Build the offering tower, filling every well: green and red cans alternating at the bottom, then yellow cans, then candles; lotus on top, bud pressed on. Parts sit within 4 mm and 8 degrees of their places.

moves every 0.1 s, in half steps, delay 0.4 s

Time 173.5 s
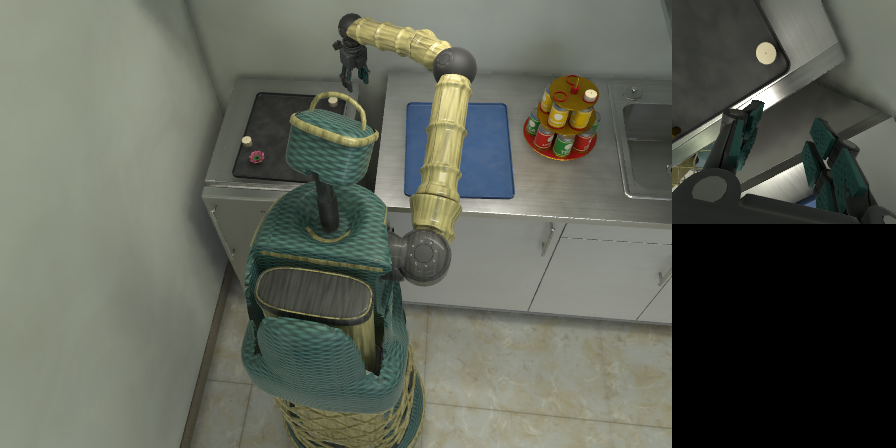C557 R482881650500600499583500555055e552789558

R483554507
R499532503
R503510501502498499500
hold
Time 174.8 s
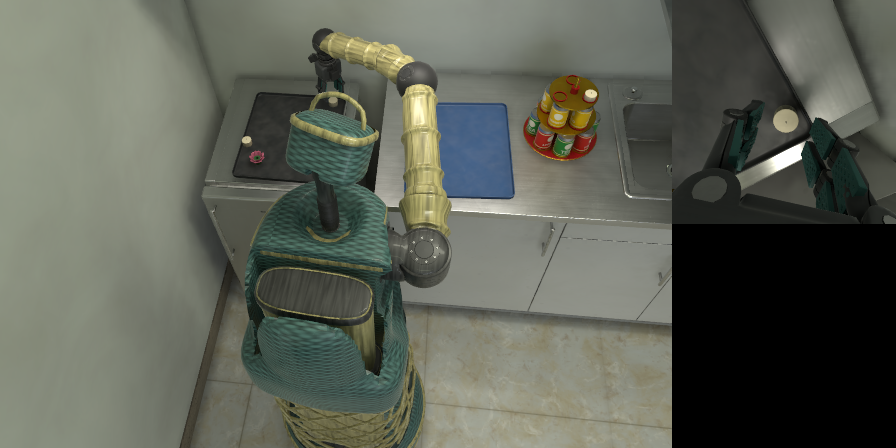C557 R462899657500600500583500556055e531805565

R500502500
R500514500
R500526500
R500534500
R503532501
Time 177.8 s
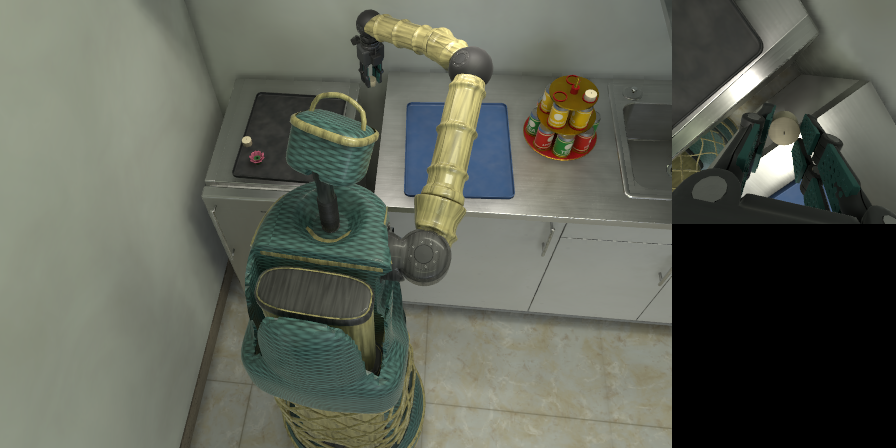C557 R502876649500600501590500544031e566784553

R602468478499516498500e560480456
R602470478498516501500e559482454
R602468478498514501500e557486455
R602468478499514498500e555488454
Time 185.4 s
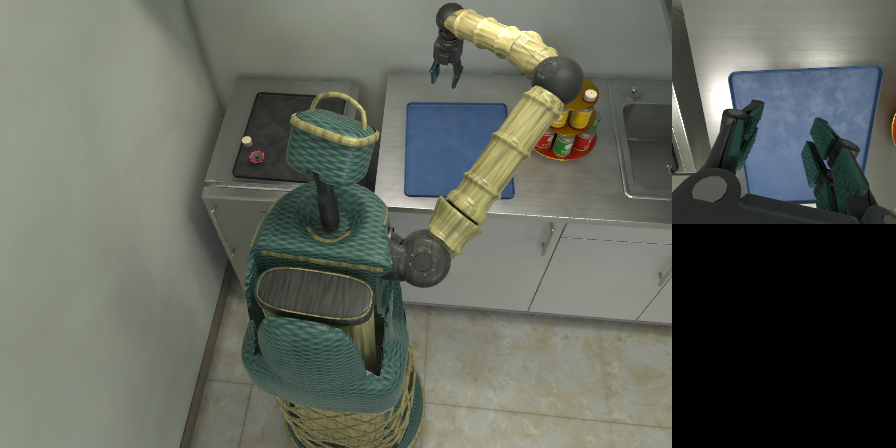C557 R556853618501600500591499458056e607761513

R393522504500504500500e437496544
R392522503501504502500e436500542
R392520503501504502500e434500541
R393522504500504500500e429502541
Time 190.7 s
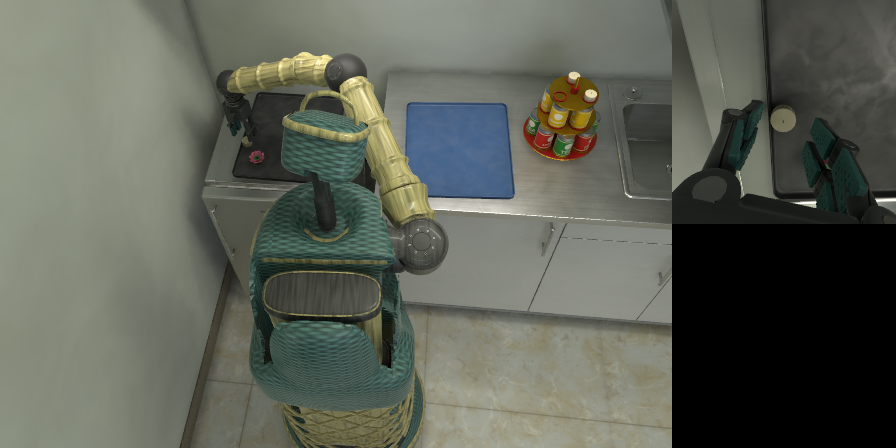C557 R384899614500600500589500454056e482792563

R500508500500500500460e508516507
R500506500501500502460e512516509
R500504500501500502460e511512508
R502504499500500500500e502506504
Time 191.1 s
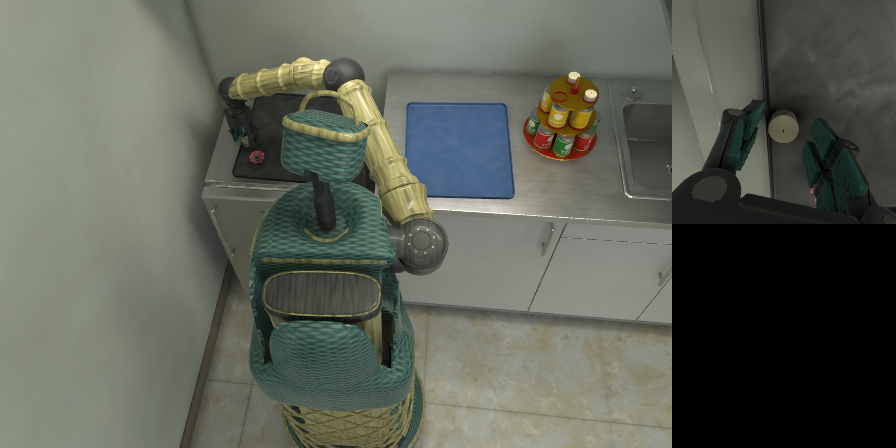C557 R384906614500600500589500454056e480796564

hold
hold
hold
hold
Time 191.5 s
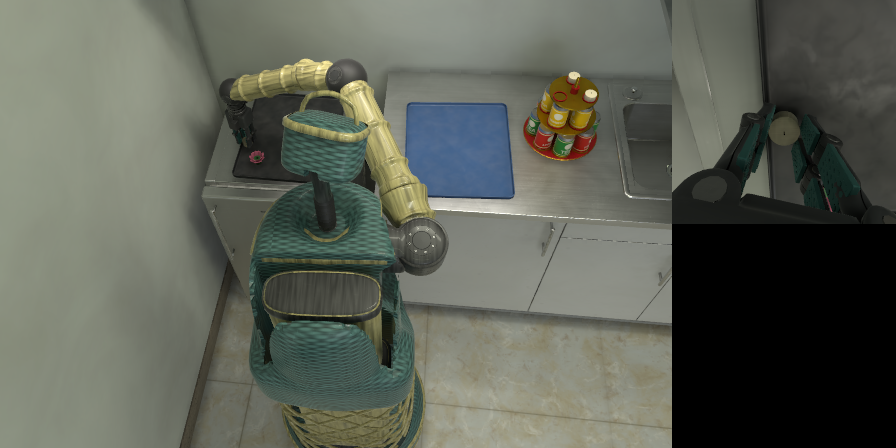C557 R384907614500600500589500454031e482798565

R499480498
R499452498
R506422499e517454493
R517410498e530446493
R542412497e547438495
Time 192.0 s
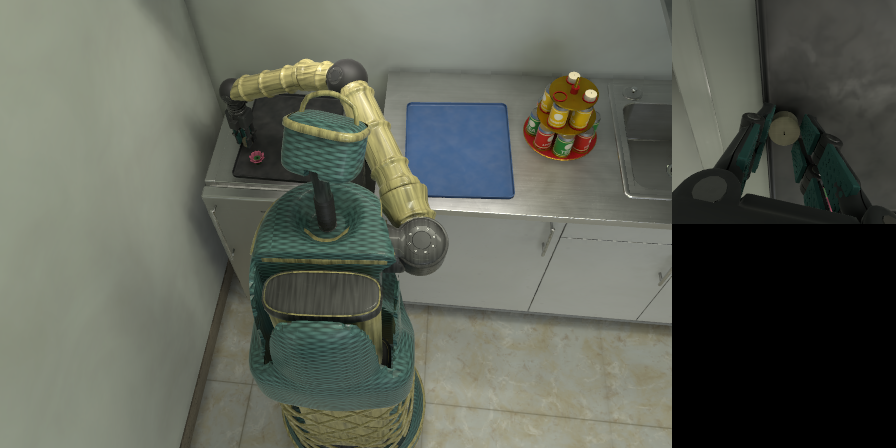C557 R384907614500600500589500454031e482798565

R565424494e566434496
R585440492e583438498
R597454490497502499500e589444496
R603468489497504499500e593452495
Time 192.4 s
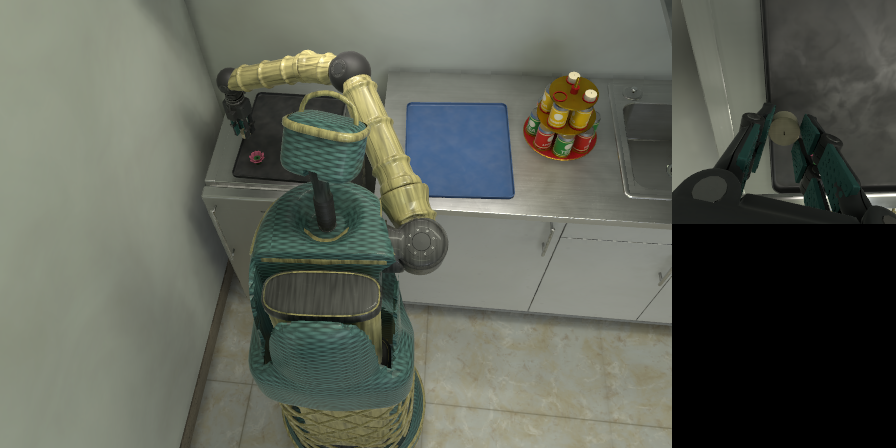C557 R385896614500600501589501454031e486789563

R609474490e596456493
R611478489499504498500e596458488
R608480489499504498500e593464486
R608480489497504499500e593468483
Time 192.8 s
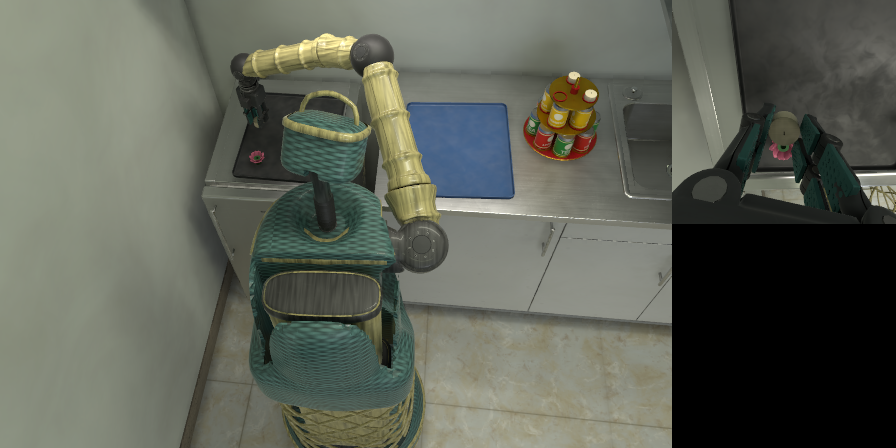C557 R403880612499600501589501454031e503775562

R608480489497506499500e593468478
R609478490e591470475
R608480489499504498500e590474473
R608480489499506498500e590478469
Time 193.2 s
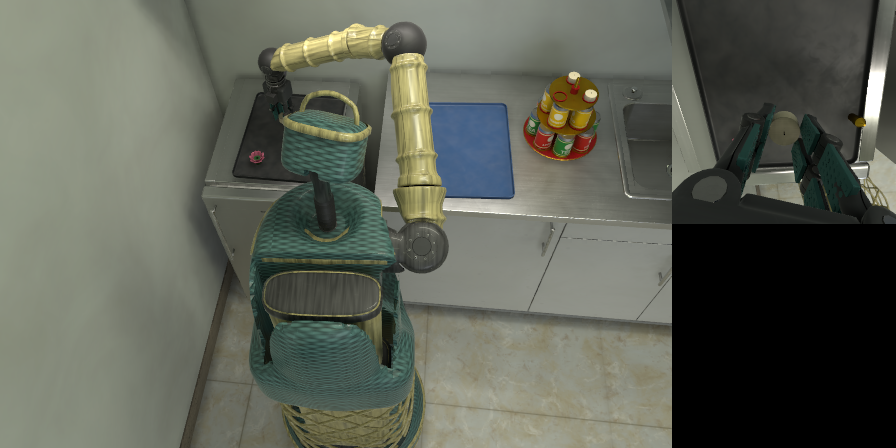C557 R426874610500600501587501451031e523766559

R608480489e591480466
R609478490499504498500e589482462
R609478490497506499500e590484460
R608480489e588488456
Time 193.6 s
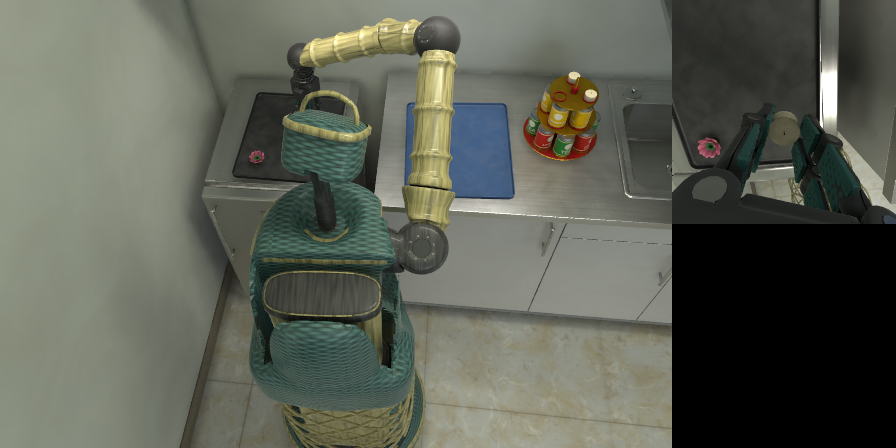C557 R449870607499600500586501448031e544759554

R608480489499504498500e587492454
R606480490499506498500e585494451
R609480490e584496449
R608480489499504498500e582498446
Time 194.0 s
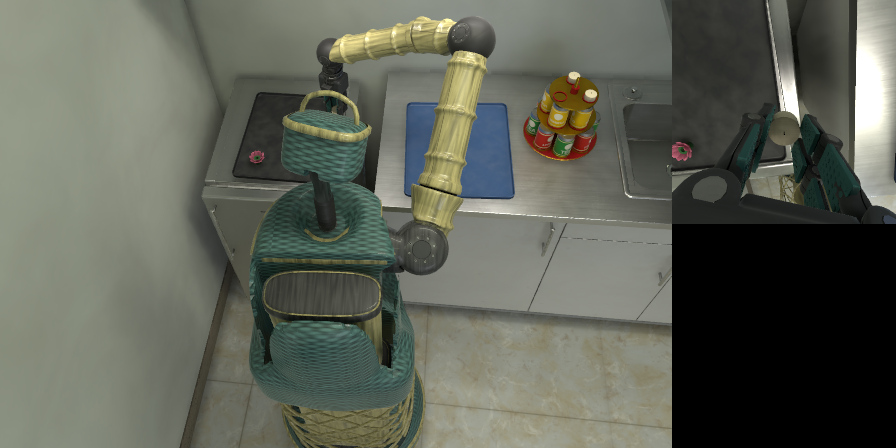C557 R469866605500600501584501446031e563755546

R608480489500506500500e580500442
R608480489e577504441
R609478490499504498500e575508441
R606480490499506498500e570510441
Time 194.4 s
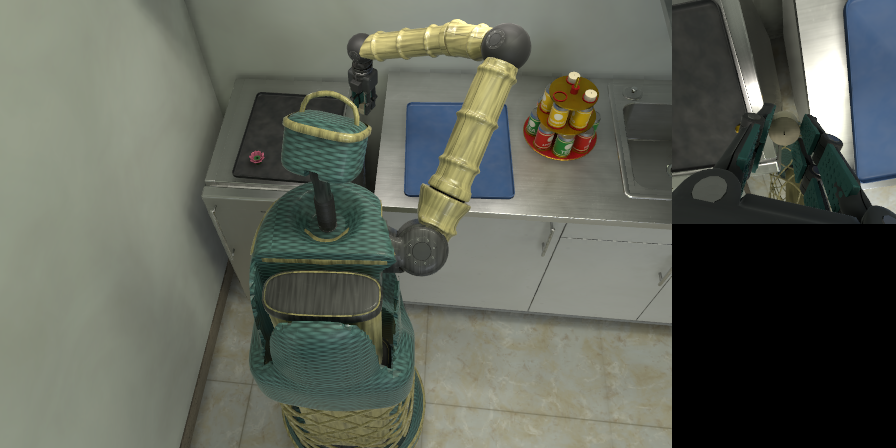C557 R495861603499600500582500442031e582754535

R606480490e567514440
R606478490499504498500e565516439
R608480489499506498500e562518438
R609480490e558520439
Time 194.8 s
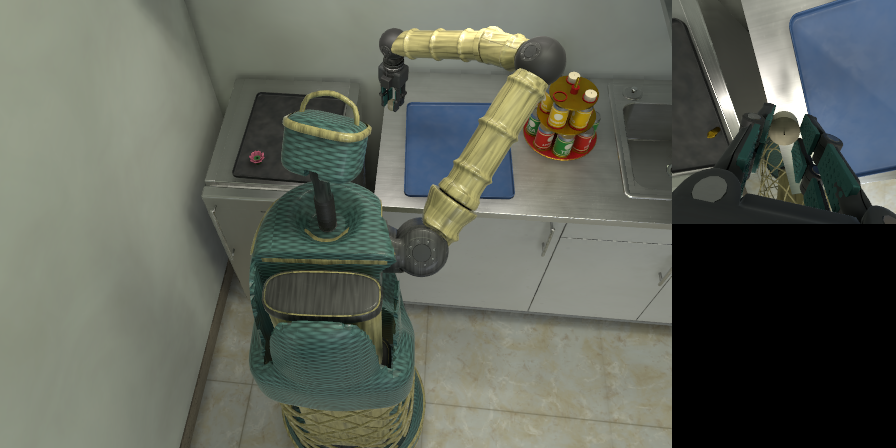C557 R518856600499600500580501440031e600755522

R609480490499504498500e554522441
R606478490499506498500e552524442
R606480490e546524443
R606480490499504498500e543526445
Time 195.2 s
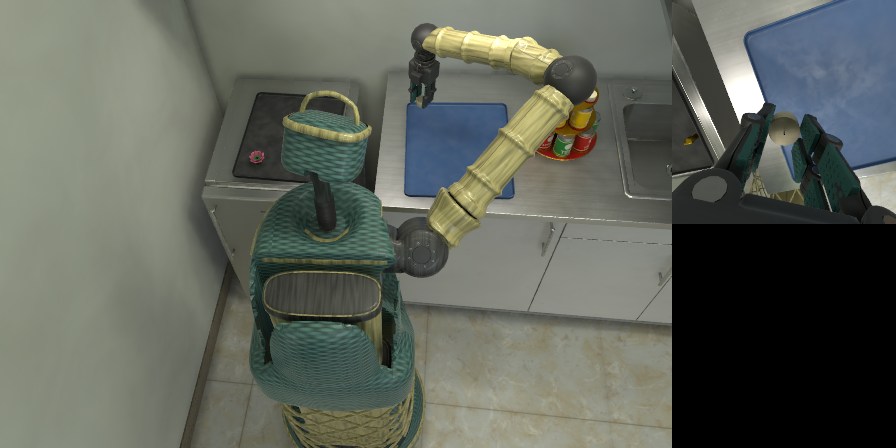C557 R541852598499600500577501437031e614758508

R606478490499506498500e541528446
R606478490e538528449
R607480491499504498500e533528452
R607480491499506498500e530528456
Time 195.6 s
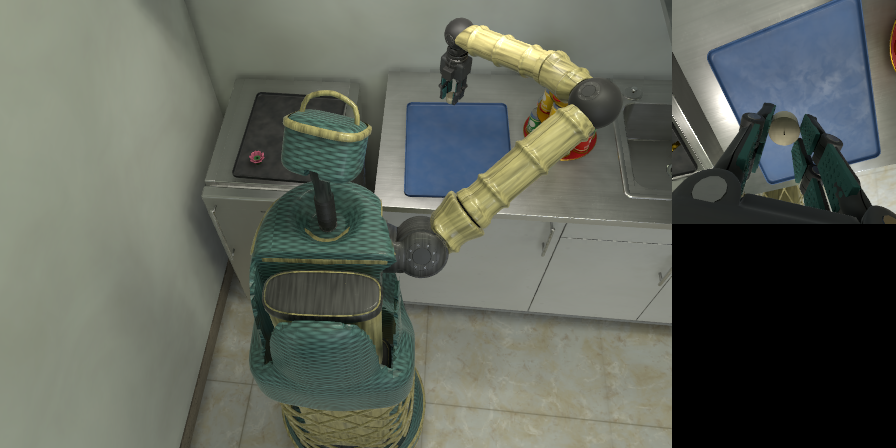C557 R564847595499600500575501434031e626764494

R607478491e527528458
R608478489498504496500e524526461
R608480489499504498500e522526465
R606478490501504497500e519524469
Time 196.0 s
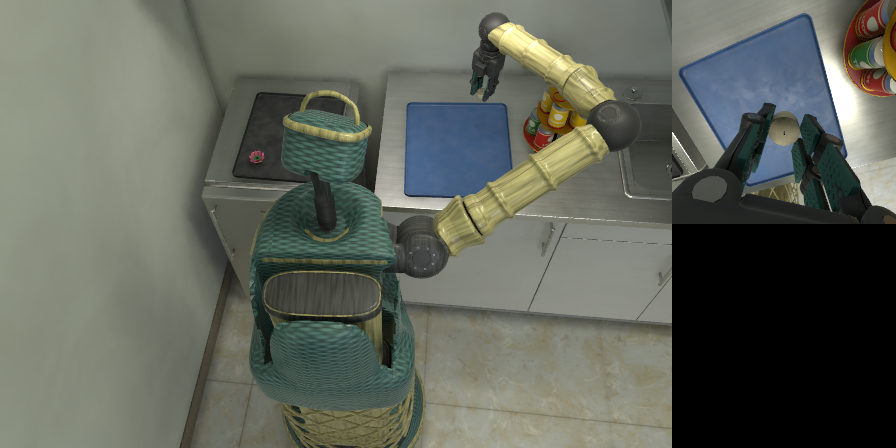C557 R588843593499600500573501432031e635771483

R606478490501504497500e516522471
R604478490499504498500e513522479
R603480491
R586492491
